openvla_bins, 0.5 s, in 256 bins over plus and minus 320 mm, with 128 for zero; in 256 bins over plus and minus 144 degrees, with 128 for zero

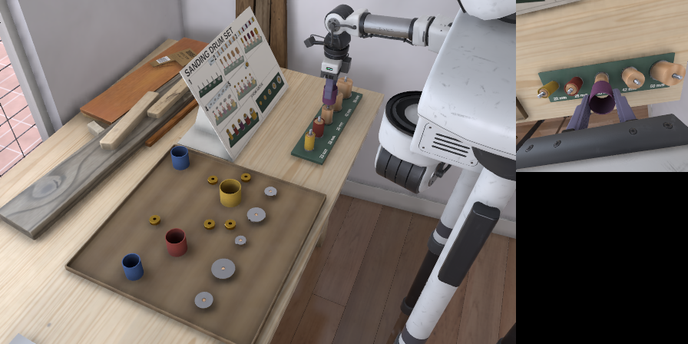R 216 -242 1417, -1 72 70, 37 -65 67, 40. Base. Camera 952, 1 -71 -70

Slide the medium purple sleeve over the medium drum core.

128 135 135 128 128 128 87 128 128 128
